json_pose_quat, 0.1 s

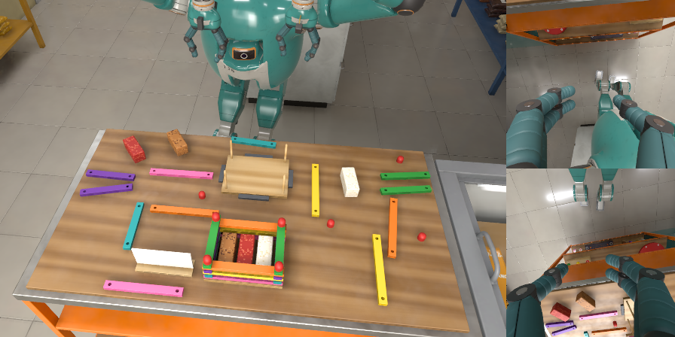R 366 -39 183, 0 0 -100, 0 100 0, 54, tips 0 -42 146, 12 30 147, -12 30 147. L 298 220 184, 0 0 -100, 0 -100 0, 55, tips 0 42 146, 12 -30 147, -12 -30 147. Base. Camera 1357 330 839, -65 -15 -74, -23 97 0
{"right": {"position": [0.366, -0.039, 0.183], "rotation": [0.002, 0.000, 1.000, 0.000], "gripper": 0.054, "thumb": [0.000, -0.042, 0.146], "index": [0.012, 0.030, 0.147], "middle": [-0.012, 0.030, 0.147]}, "left": {"position": [0.298, 0.220, 0.184], "rotation": [0.001, 1.000, 0.000, 0.002], "gripper": 0.055, "thumb": [0.000, 0.042, 0.146], "index": [0.012, -0.030, 0.147], "middle": [-0.012, -0.030, 0.147]}, "base": [0.000, 0.000, 0.000]}

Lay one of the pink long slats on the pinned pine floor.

{"right": {"position": [0.370, -0.040, 0.182], "rotation": [0.000, 0.000, 1.000, 0.000], "gripper": 0.040, "thumb": [0.000, -0.030, 0.146], "index": [0.012, 0.024, 0.147], "middle": [-0.012, 0.024, 0.147]}, "left": {"position": [0.301, 0.220, 0.183], "rotation": [0.000, 1.000, 0.000, 0.000], "gripper": 0.041, "thumb": [0.000, 0.031, 0.146], "index": [0.012, -0.024, 0.147], "middle": [-0.012, -0.024, 0.147]}, "base": [0.022, 0.000, -0.054]}
